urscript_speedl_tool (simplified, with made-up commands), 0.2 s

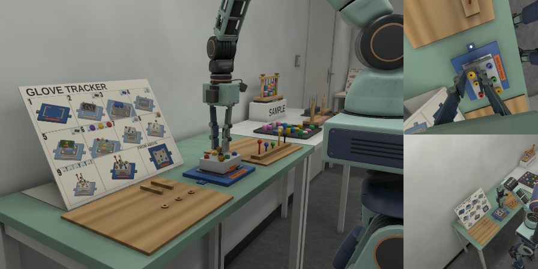R 58 247 995, 1 100 0, 75 -1 -66, 27. Base. Camera 1147, 0 22 98, 100 -1 0

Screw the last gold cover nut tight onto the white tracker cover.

speedl(in_tool([0.004, -0.006, 0.001, 0.00, 0.02, -2.24]), a=5)
rq_move(205)
set_base([0.000, 0.000, 0.00])
